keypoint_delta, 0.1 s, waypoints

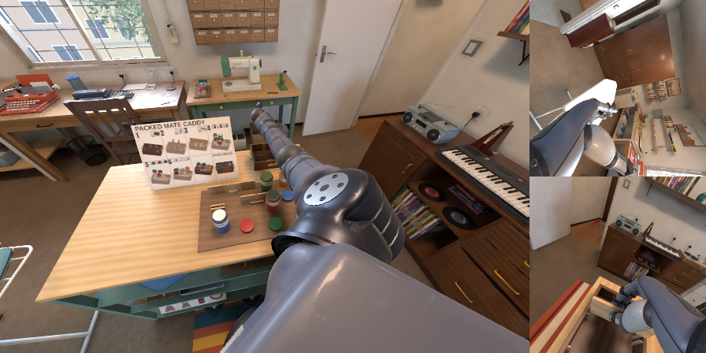R 78 563 786, 1 97 26, 98 -6 20, 1, tips 15 38 124, 23 55 126, 6 54 126, -10 43 56, -22 41 51. L -607 101 -82, -67 -17 72, 71 -42 57, 96, tips 15 12 123, 21 -106 124, 4 -106 125, -13 -107 122, -28 -104 102. Base. Head -57 47. Camera 675, 0 74 68, 100 0 0

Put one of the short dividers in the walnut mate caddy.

R500503501503499501494499499t501512496i499495498m500494497r501499501l501498502 L500500499 B500500500 E503500
